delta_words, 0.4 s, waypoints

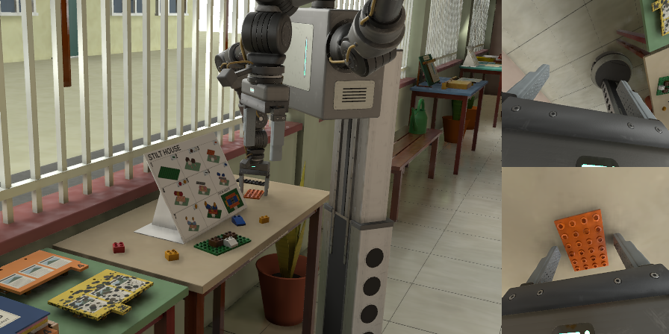R 39 710 2279, 0 100 0, -98 0 22, 86. L 31 259 1115, 0 100 0, -39 0 92, 110. Base. Camera 725, 1 26 97, 100 -4 0

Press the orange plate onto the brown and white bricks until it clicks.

R right 1 down 2 tipaway 0 close 40 L right 0 B500500500
